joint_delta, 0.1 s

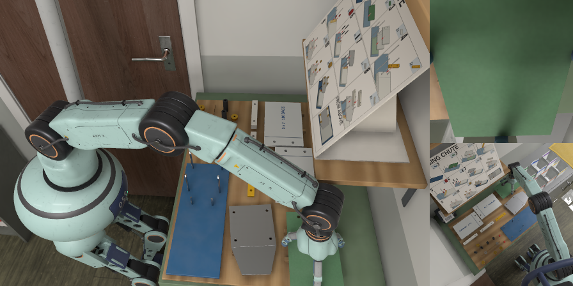R joints 17 54 55 4 59 11, 637 -191 40, 7 0 -100, 87 -48 6, 142, tips 0 -79 147, 71 41 147, -69 40 147. Torso joints 271. Base. Camera 482 -574 932, -11 64 -76, 99 10 -6

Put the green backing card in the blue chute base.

R503485523508480493488t500506502i493495503m506496502 B500500500
